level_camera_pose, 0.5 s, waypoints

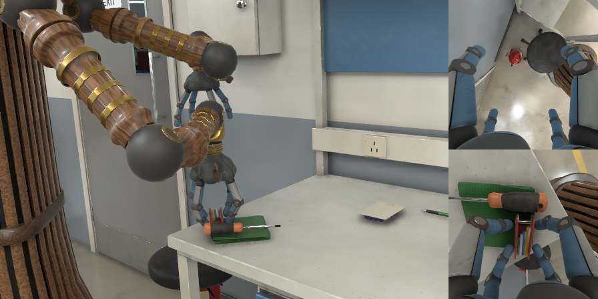R -52 488 1333, 0 100 0, -80 0 60, 68, tips 0 -45 178, 44 1 178, 1 43 178, -44 -1 178. L -94 303 1884, 0 100 0, 48 0 -88, 195, tips 0 110 179, 110 0 179, 0 -110 179, -110 0 179. Camera 531, -1 22 98, 100 6 0
R487622583500600500420500560068t500500500i500500500m500500500r500500500 L476576721500600500548500412195t500500500i500500500m500500500r500500500

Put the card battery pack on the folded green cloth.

R488612583500600501420500561101t500485500i516499501m499518501r484500500
